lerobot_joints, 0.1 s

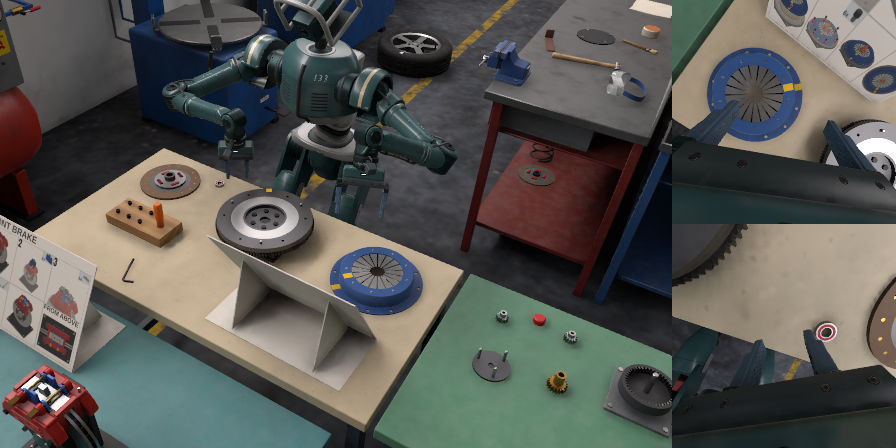R joints 68 38 -77 123 -105 98 46, 351 -112 57, 0 0 -100, 58 -81 0, 50. L joints 57 68 -32 109 -115 104 50, 476 415 217, 38 17 -91, 40 -92 0, 110. Torso joints 394. Base. Camera 1696 1010 1277, -68 -37 -63, -51 86 5
{"right_j1.pos": 68.2, "right_j2.pos": 37.8, "right_j3.pos": -77.5, "right_j4.pos": 122.8, "right_j5.pos": -105.2, "right_j6.pos": 98.2, "right_j7.pos": 46.4, "right_grip.pos": 45, "left_j1.pos": 56.7, "left_j2.pos": 67.5, "left_j3.pos": -32.1, "left_j4.pos": 108.9, "left_j5.pos": -115.0, "left_j6.pos": 104.0, "left_j7.pos": 49.7, "left_grip.pos": 100, "t1.pos": 393.9, "forward.pos": 0.0, "left.pos": 0.0, "turn_left.pos": 0.0}

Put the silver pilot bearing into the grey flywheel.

{"right_j1.pos": 66.3, "right_j2.pos": 40.4, "right_j3.pos": -78.6, "right_j4.pos": 122.3, "right_j5.pos": -107.5, "right_j6.pos": 95.8, "right_j7.pos": 43.6, "right_grip.pos": 45, "left_j1.pos": 56.7, "left_j2.pos": 67.5, "left_j3.pos": -32.1, "left_j4.pos": 108.9, "left_j5.pos": -115.0, "left_j6.pos": 104.0, "left_j7.pos": 49.7, "left_grip.pos": 100, "t1.pos": 393.8, "forward.pos": 0.0, "left.pos": 0.0, "turn_left.pos": 0.0}
